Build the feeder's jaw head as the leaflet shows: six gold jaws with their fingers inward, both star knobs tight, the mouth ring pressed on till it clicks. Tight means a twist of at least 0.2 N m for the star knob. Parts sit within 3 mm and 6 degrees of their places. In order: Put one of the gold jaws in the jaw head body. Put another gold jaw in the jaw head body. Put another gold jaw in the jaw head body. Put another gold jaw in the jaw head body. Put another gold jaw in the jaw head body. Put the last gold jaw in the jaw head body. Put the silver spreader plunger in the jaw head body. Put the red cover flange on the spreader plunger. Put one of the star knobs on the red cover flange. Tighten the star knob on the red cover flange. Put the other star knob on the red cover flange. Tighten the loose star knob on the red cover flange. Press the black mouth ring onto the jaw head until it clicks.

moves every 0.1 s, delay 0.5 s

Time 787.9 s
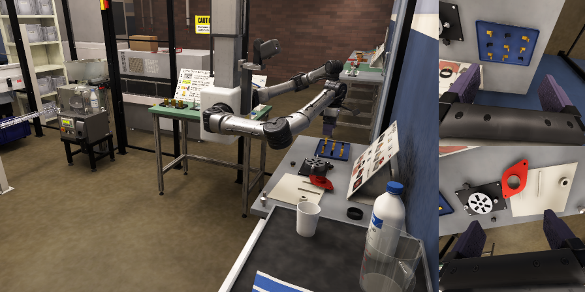C523 R624620579500600500455500411094e560609541 L659613689500600500545500589094e633603757

hold
R500499500 L500499500
R500495500e500494500 L500495500e500494500
R500488500e500488500 L500489500e500488500
R500483500e500483500 L500483500e500483500
R500479500e500480501 L500479500e501481499
R500474500e501477501 L500474500e501477498
R500474500e501476501 L500475500e500476499
R501478500e500478500 L501477500e500478500
R500478500e500478500 L500478500e500478500
R500478500e500478500 L500478500e500478500
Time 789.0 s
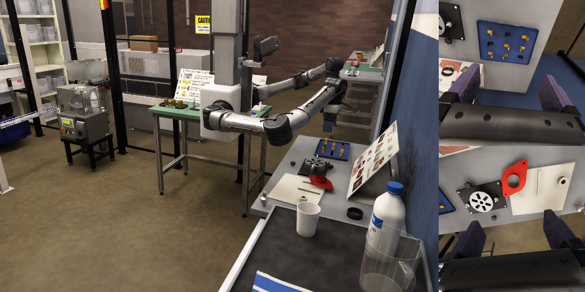C523 R624616579500600500455500411094e560604541 L659609689500600500545500589094e633599757

R500478500e500478500 L500478500e500478500
R500478500e500478500 L500478500e500478500
R500478500e500478500 L500477500e500478500
R500479500e500479500 L500479500e500479500
R500479500e500479500 L500480500e500479500
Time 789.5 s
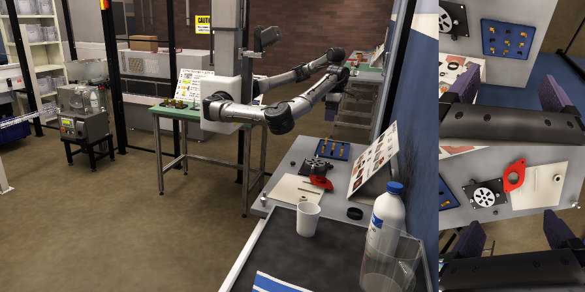C523 R624603579500600500455500411094e560592542 L659596688500600500545500589094e633587756

R500479500e500479500 L500480500e500479500
R500479500e500479500 L500479500e500479500
R500480500e500479500 L500479500e500479500
R500480500e500479500 L500479500e500479500
R500480500e500480500 L500480500e500480500
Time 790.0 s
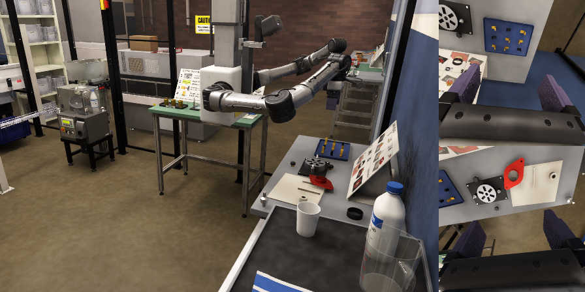C523 R624591579500600500455500411094e560581542 L659584688500600500545500589094e633575756

R500480500e500480500 L500481500e500480500
R500480500e500480500 L500481500e500480500
R500482500e500481499 L500482500e500481501
R500487500e499484499 L500486500e500483502
R500493500 L500492500e499490503
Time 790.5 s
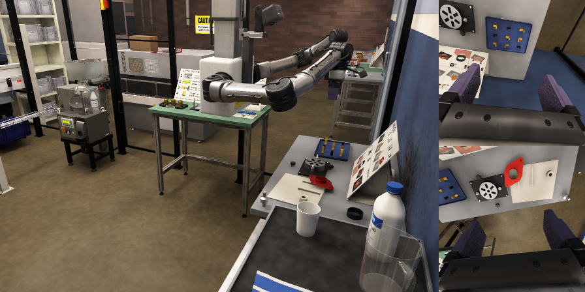C523 R624580579500600500455500411094e560570542 L659573688500600500545500589094e633564756

hold
hold
hold
hold
L500500500
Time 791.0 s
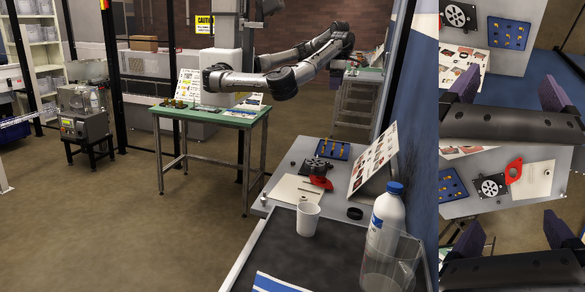C523 R624571579500600500455500411094e560560542 L660563688500600500545500589094e633554757

B500500504
B500500516
B500500534
B500500551
B500500560
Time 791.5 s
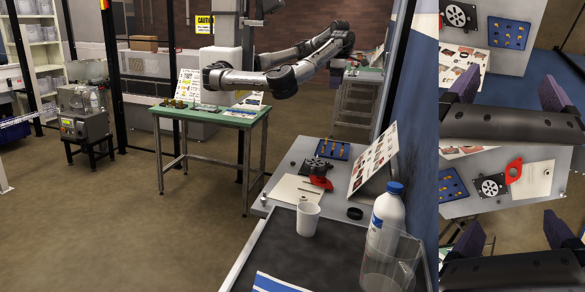C523 R624570579500600500455500411094e560559541 L659563688500600500545500589094e633553757

B500500562
B500500556
B500500544
B500500526
hold
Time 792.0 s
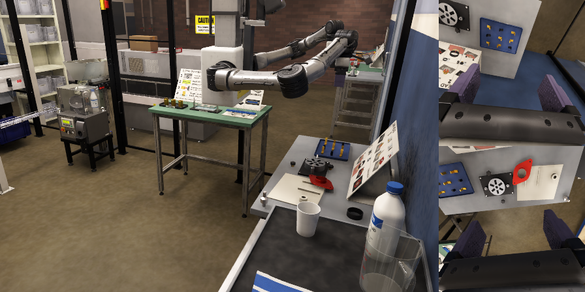C523 R633570591500600500465500406094e571559546 L656563704500600500535500594094e625553767

hold
hold
hold
hold
R490508491e490498485 L500513492500507500460e500497499
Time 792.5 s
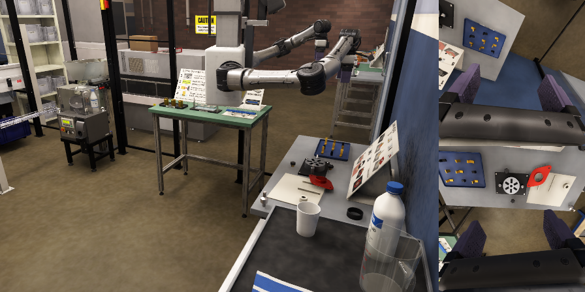C523 R644570611500600500480500402094e592559558 L649563726500600500520500598094e605553785

R478517481e477494469 L501528484500514500460e500495499
R466526471e464489456 L500542476500520500460e504502496
R460530467e456487453 L501550471500525500500e510512492
R457533464e454499455 L502556468500527500460e514519488
R457534464e454512459 L502556467499528500460e516521484
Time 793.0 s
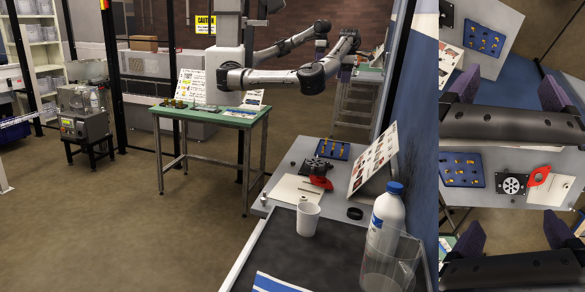C523 R643570611500600500480500402094e592559558 L649563726500600500521500598094e605553785

R457535464 L501555467499528500460e515522484
R456534464 L501555468500528500467
R456533464 L502556468500527500500
R457533464 L502555468500527500500
R457534464 L502556468500528500500
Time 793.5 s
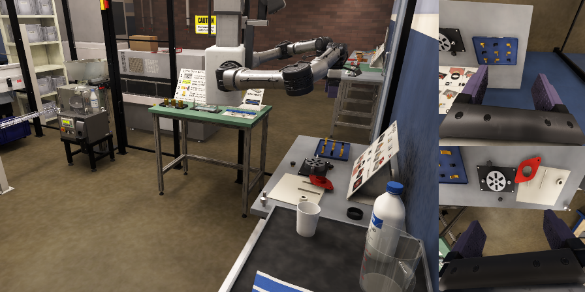C523 R624585595500600500480500402094e573556537 L650588711500600501559500581067e609556782

R457534464 L501556468499528499500
R457534464 L501556467499527499500
R457534464 L501555468500527500500
R457533464 L502555468500528500500
R457533464 L502555468500528500500
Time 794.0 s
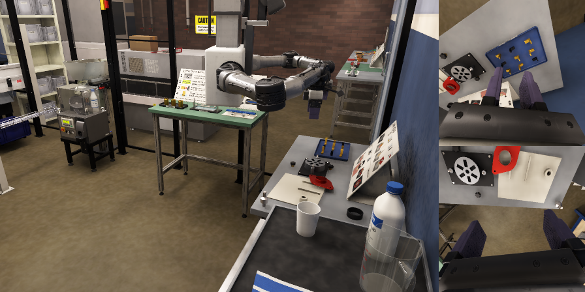C523 R601603576500600500480500402094e546565520 L650618694499600501591500541029e617569771

R457534465 L502556468500527499500
R457533465 L502554471500525499500
R458533465 L502545479500518499500e500520473
R459532465 L501534487500511500500
R465528470 L501519495500505500500
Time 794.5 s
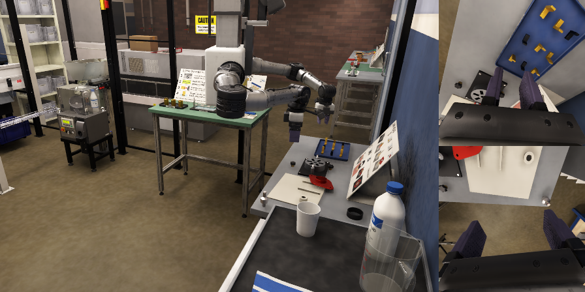C523 R578621557500600500480500402094e512570514 L651647677499600500600501491029e623585754

R472521477
R485511488
R495504496
hold
hold
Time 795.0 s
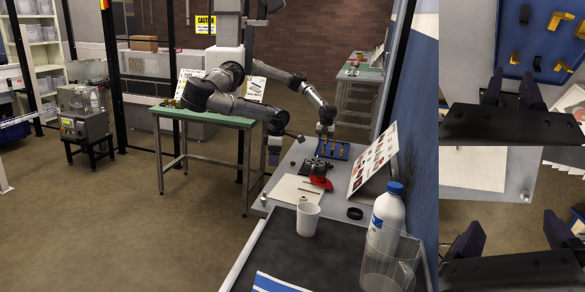C523 R556639539500600500480500402094e483565519 L651671666499600501591501458029e624597738

L501507499500501500500
L501514499
L500518499500501500500
L500518500500501499500
L500517500
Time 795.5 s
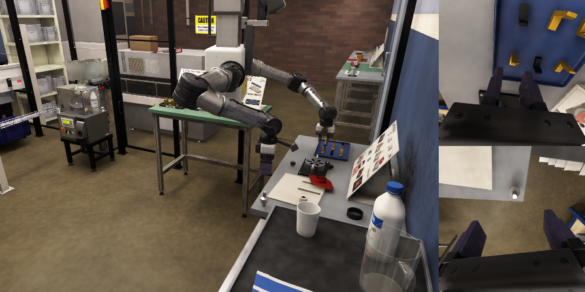C523 R550643534500600500480500402094e477563521 L651672666500600500591500458029e624598738

L500516500499501500500
L500509500
L500504500500501500500
hold
hold
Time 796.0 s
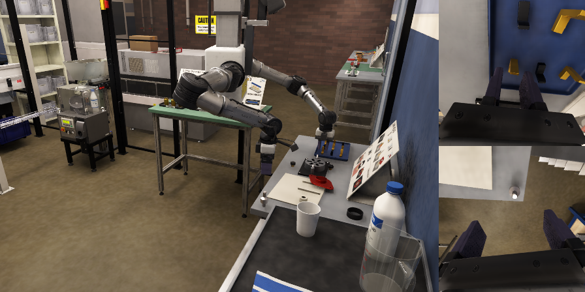C523 R550643534500600500480500402094e477563521 L652679665500600500590500456029e623602736

L500499500500500500470
hold
hold
hold
hold
hold
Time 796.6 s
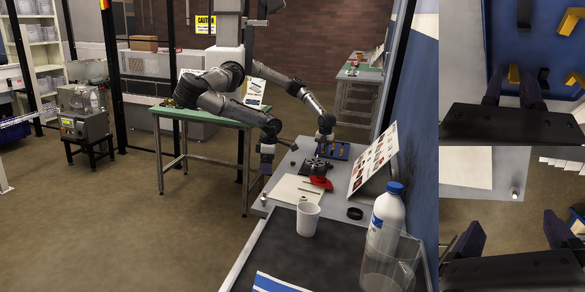C523 R550643534500600500480500402094e477563521 L652683665500600500589500455029e622604734

hold
hold
L500487500
L499473498500499500500
L495461487500496500500e508480499
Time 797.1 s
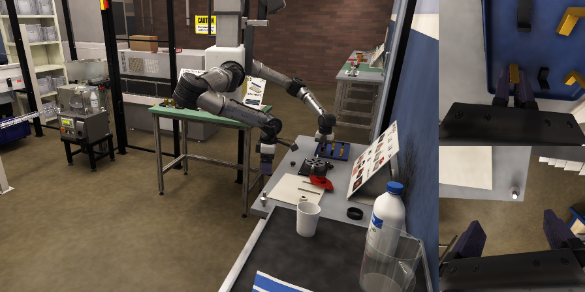C523 R550643534500600500480500402094e477563521 L652682665500600500589500455011e622604734

L489459473500492500500e509480487
Re498502500 L482469457500488500500
L478482448500486501500
L475491443500485501500
L475492443500484500500
L476492443500483500500
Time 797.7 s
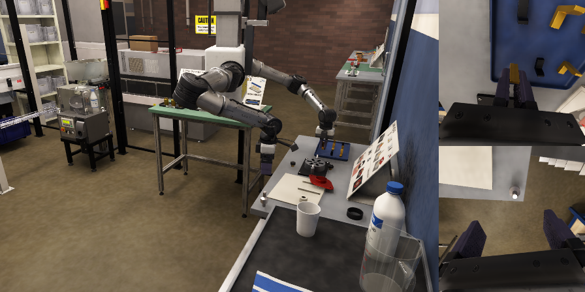C523 R550643534500600500480500402094e477563521 L651673663500600500590500457011e624600736

L477494444500484500500
L477500445500485500500e488504448
L478508450500486499500e485505451
L485518467499490499500
L493525485
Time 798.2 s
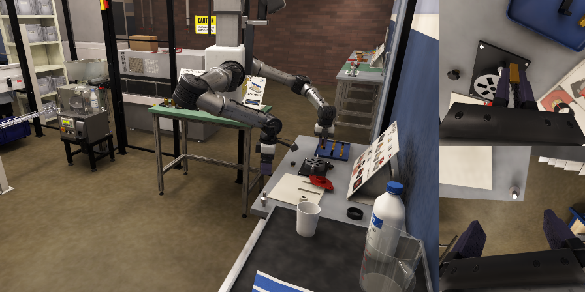C523 R550643534500600500480500402094e477563521 L639662637500600500598500482011e625598715

L499520497500499500500
L500510500
hold
hold
hold
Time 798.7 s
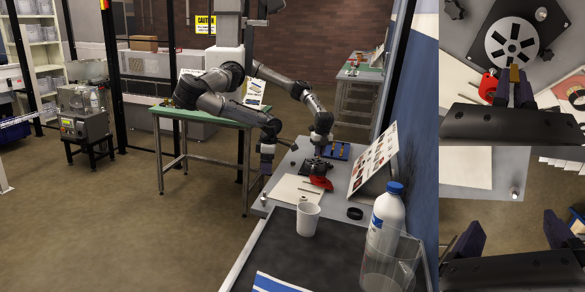C523 R550643534500600500480500402094e477564521 L628665611500600500600500507011e618601690

hold
L501503499
L501506497
L500505498
hold
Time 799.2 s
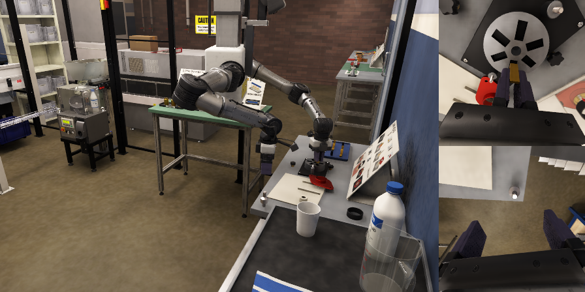C523 R550643534500600500480500402094e477564521 L628670610500600500600500508011e616604689

L500500500
hold
hold
L500501500
L500503500
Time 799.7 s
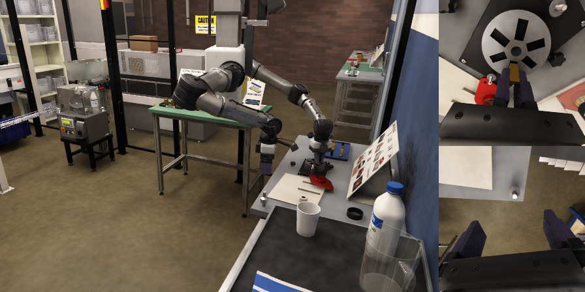C523 R550643534500600500480500402094e477564521 L628672609500600500600500508011e615605688

L500505500
L500505500
L500505500
L500505500
L500505500
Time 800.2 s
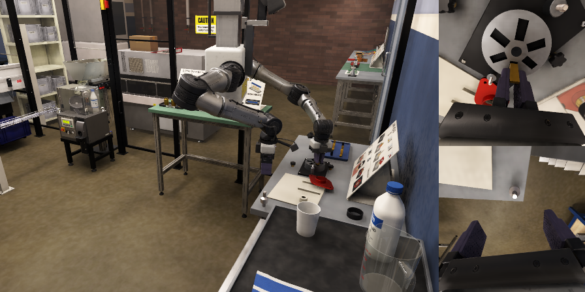C523 R550643534500600500480500402094e477564521 L628672610500600500600500508011e615605688

L500504500
L500503500
hold
hold
L500500500500500500519
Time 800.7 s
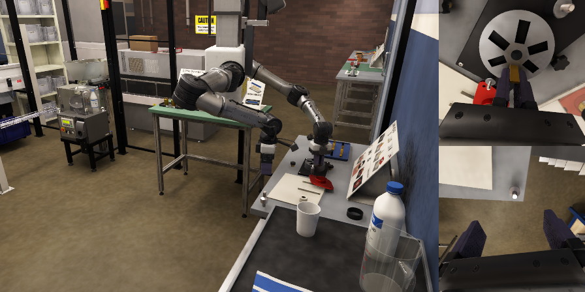C523 R550643534500600500480500402094e477564521 L628675610500600500600500508011e614607687

hold
hold
hold
hold
hold
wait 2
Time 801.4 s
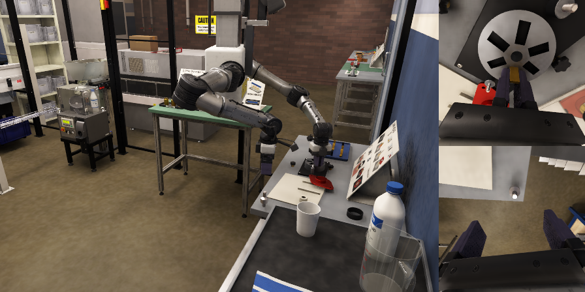C523 R550643534500600500480500402094e477564521 L628676610500600500600500508014e614607687

L500488498
L501475497
L505461499500502500500e512478505
L510455505500504500500e515474510
L522468519500509500500e516479519
L534488532500513501500
L539504541500515501500
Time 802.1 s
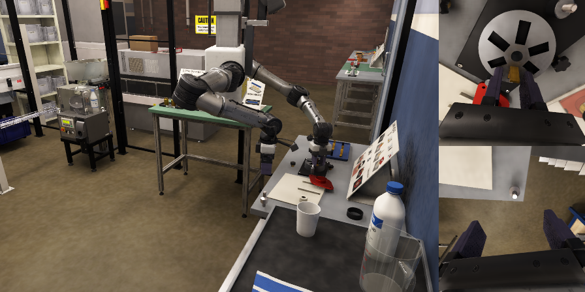C523 R550643534500600500480500402094e477564521 L628674609500600500600500508030e614607687

L540510542500516500500
L539513541500516500500
L539514541500516500500
L539513541500516500500
L539513541500516500500
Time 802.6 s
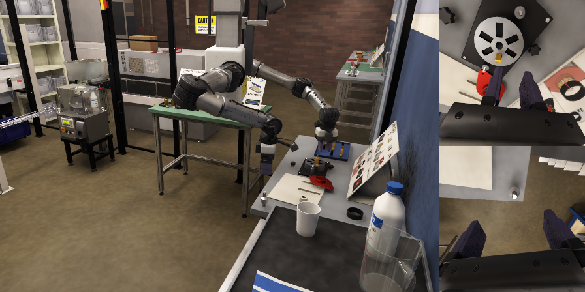C523 R550643534500600500480500402094e477564521 L637658616500600500600500496030e621597695

L538513540500515500500e502499515
L536515538500514499500
L528516529500511499500
L517517518500507500500
L507511507500504500500
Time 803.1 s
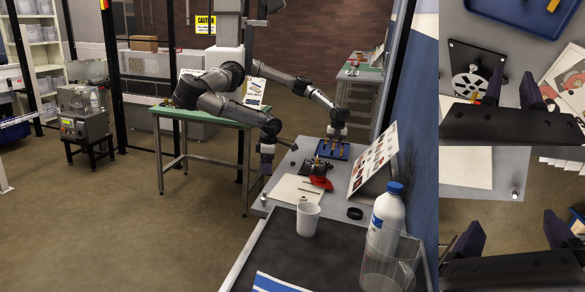C523 R550643534500600500480500402094e477564521 L658664638499600500594500467030e624598710

hold
hold
L500500500
L500501500
L500506500
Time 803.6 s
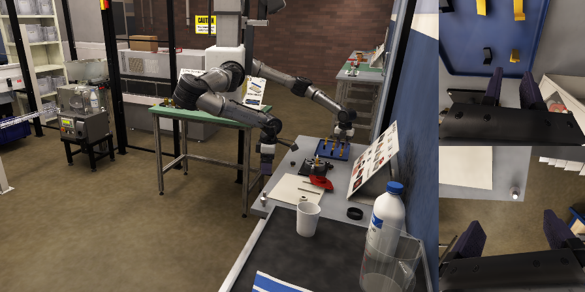C523 R550643534500600500480500402094e477564521 L674672654499600500585500447030e624600714

L500511500
L499515500
L499515499
L499515500
L500513500
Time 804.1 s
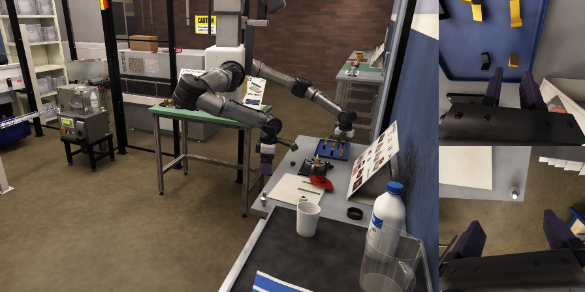C523 R550643534500600500480500402094e477564521 L674674655500600500584500446030e624601713

L500509501
L500503500
hold
hold
hold
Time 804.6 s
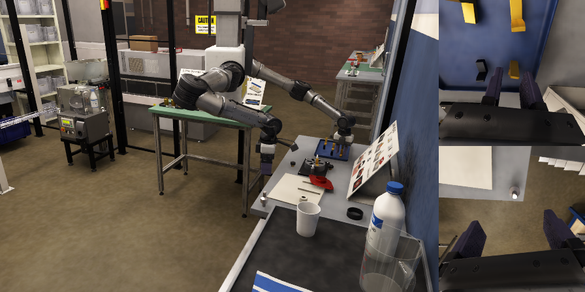C523 R550643534500600500480500402094e477564521 L674681655499600500584500446030e622605710

L500500500500500500470
hold
hold
hold
hold
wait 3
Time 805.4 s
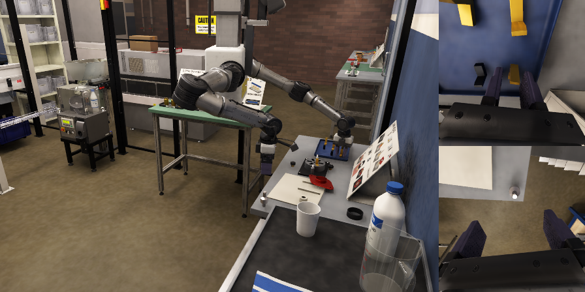C523 R550643534500600500480500402094e477564521 L674683655500600500584500446030e621606709

L499486499
L495472497500503500500
L482465490500514500500e511479520
L466467482500525500500
L452476474500533500500
L445486471501538501500
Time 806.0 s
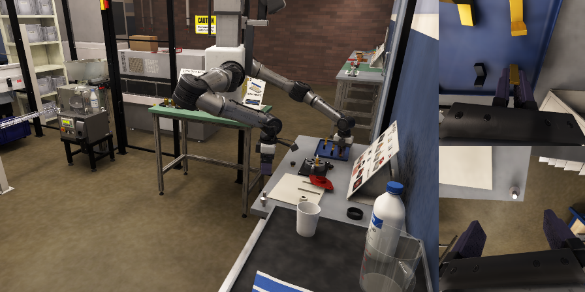C523 R550643534500600500480500402094e477564521 L674683655500600500584500446011e621606709

L443492469501540501500
L443492468500541501500
L444492469500541501500e500494483
L444493469500541501500e499494478
L446499469500540501500e497497473
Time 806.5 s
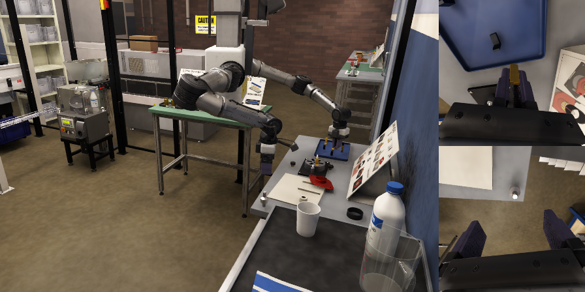C523 R550643534500600500480500402094e477564521 L661668648501600500563499423011e626597718

L451507470500537501500
L470518478500525500500
L490525488500512500500
L502520496
L502510499
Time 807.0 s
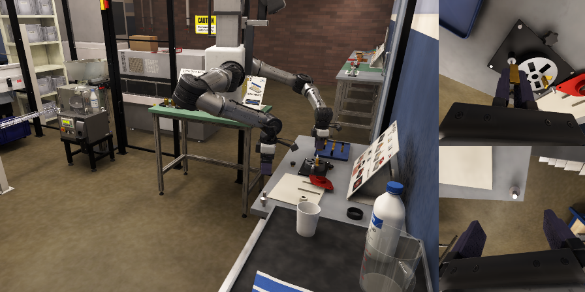C523 R550643534500600500480500402094e477564521 L632663632500600500494500400011e625595710

L501502499499500500500
L501500500
hold
hold
L500500500
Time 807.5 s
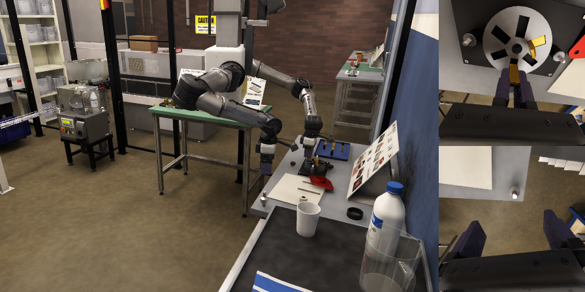C523 R550643534500600500480500402094e477564521 L619672623499600501457501410011e622600700

L500502499
L501503499
L500504500
L500505500
L500505500
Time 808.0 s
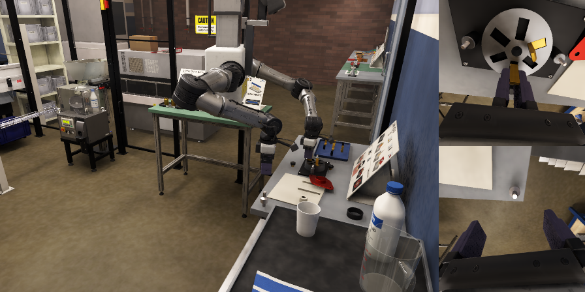C523 R550643534500600500480500402094e477564521 L619672623499600500457500410011e622600700

L500505500
L500505500
L500505500
hold
hold
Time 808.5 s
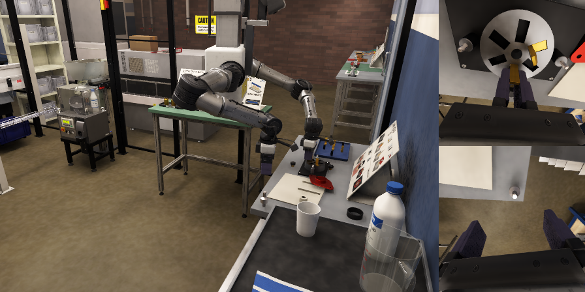C523 R550643534500600500480500402094e477564521 L619674622499600500457500410011e621601699

L500501500500500500519
hold
hold
L500500500
hold
hold
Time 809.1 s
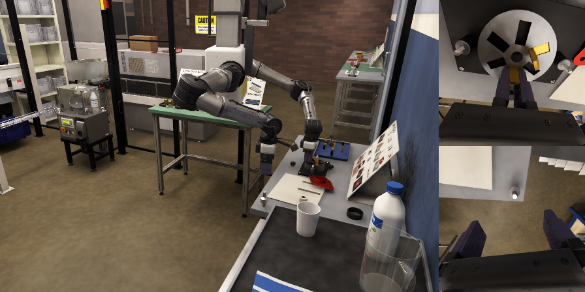C523 R550643534500600500480500402094e477564521 L619676622499600500457500410011e621602699

hold
hold
L499486501
L498471502500499500500
L503457509500495500500
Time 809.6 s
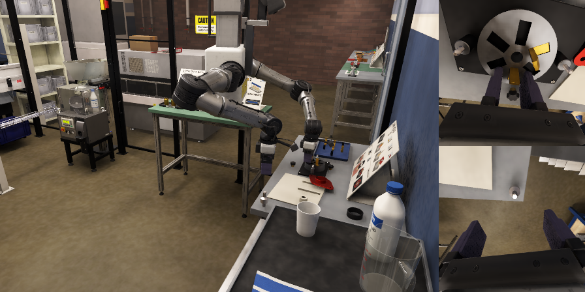C523 R550643534500600500480500402094e477564521 L619676622499600500457500410030e621602699

L509455517501489500500
L524470530501478500500e511481532
L537492540500469500500e508491538
L543507546500465500500
L544511546500464500500
L544513545500464500500
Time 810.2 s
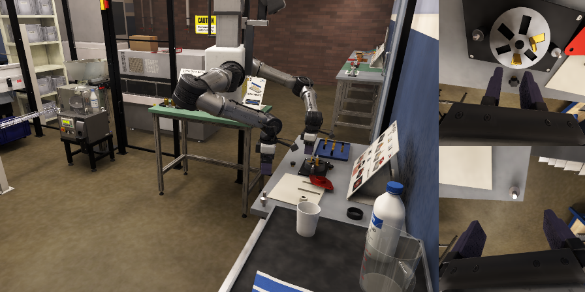C523 R550643534500600500480500402094e477564521 L619663625500600500462500408030e623597702

L545512544500464500500
L544512545500465500500
L544512545500465500500
L544513544501465500500e496503519
L542514542501467499500e497503513
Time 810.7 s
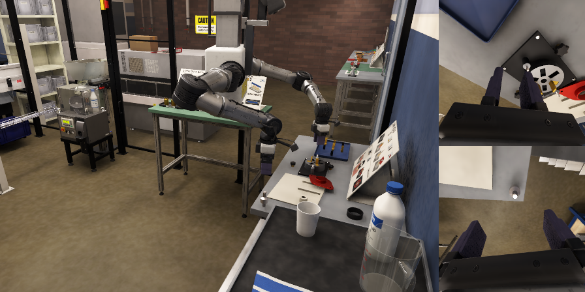C523 R550643534500600500480500402094e477564521 L639661646500600500518500402030e627593722

L532516532500475499500
L520517521500483500500
L509512509500492500500
hold
L501500500500500499500
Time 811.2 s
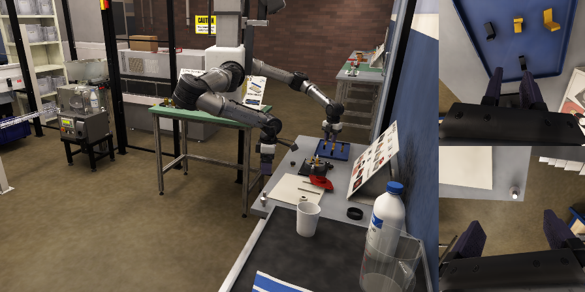C523 R550643534500600500480500402094e477564521 L663668669499600500574501433030e625596736

hold
L500501500
L500506499
L500511499
L500514500500499500500
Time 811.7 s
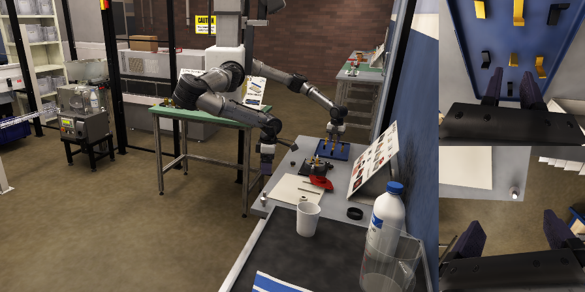C523 R550643534500600500480500402094e477564521 L671673677499600500587500450030e624599738

L500515501
L500515501
L499513500500499500500
L500509499
hold
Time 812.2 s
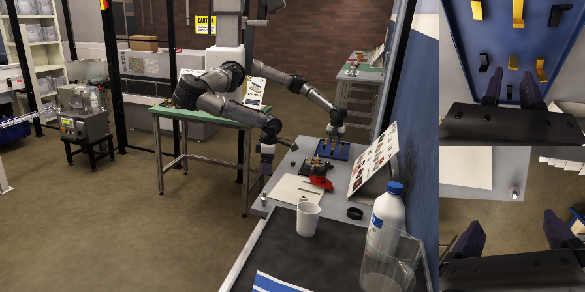C523 R550643534500600500480500402094e477564521 L671676677500600500587500450030e623600737

hold
L500499501
hold
L500500500500500500470
hold
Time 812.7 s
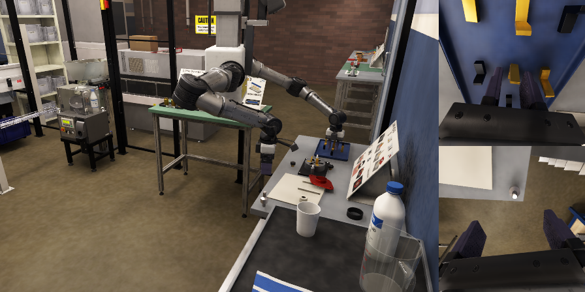C523 R550643534500600500480500402094e477564521 L671683677500600500588500452030e622604734

hold
hold
hold
hold
hold
hold
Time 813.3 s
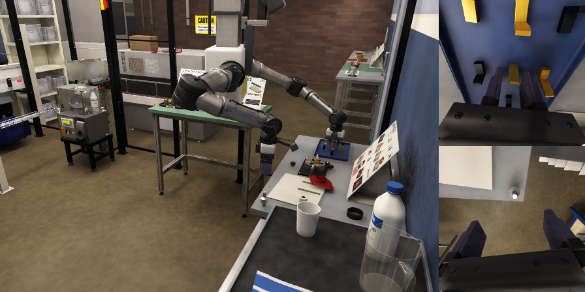C523 R550643534500600500480500402094e477564521 L671683677500600500588500452030e622604734

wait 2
L499487500
L497474497500501500500
L491464487500503500500e507479507
L481463475500505500500
L471470464500507500500
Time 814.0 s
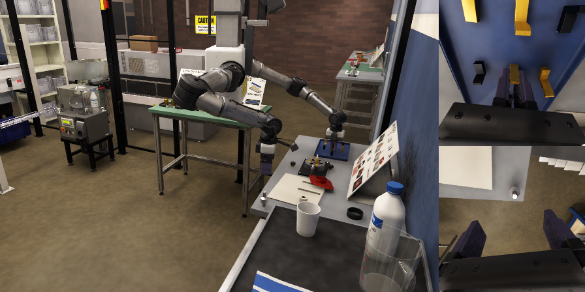C523 R550643534500600500480500402094e477564521 L671683677500600500588500452011e622604734

L465480457500509501500
L463485454501509501500
L463485454500509500500
L463485454500509500500e503494471
L463486455500509500500e502495468
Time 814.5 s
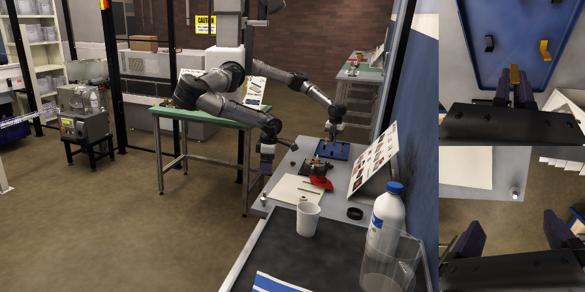C523 R550643534500600500480500402094e477564521 L665668670501600500585499448011e625597737

L464486454500509500500e501494465
L463486454500509501500
L463485455500510501500
L464486455499509500500
L465493455499509500500
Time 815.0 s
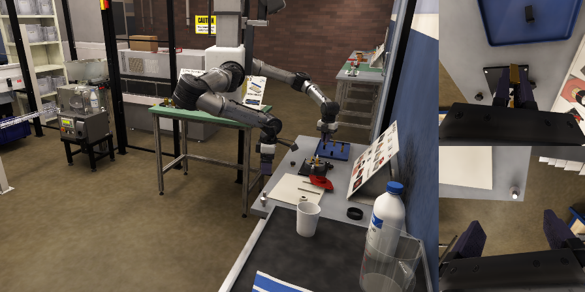C523 R550643534500600500480500402094e477564521 L645659646500600500575500434011e626595725

L467504458500509500500
L479526472500506500500
L492543489500503500500
L501545500e490521494
L503535503
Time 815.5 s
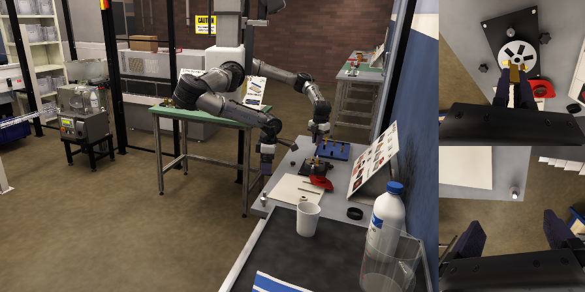C523 R550643534500600500480500402094e477564521 L626652622500600500563500423011e625593705

L503520502
L502509501
L501503501
hold
hold
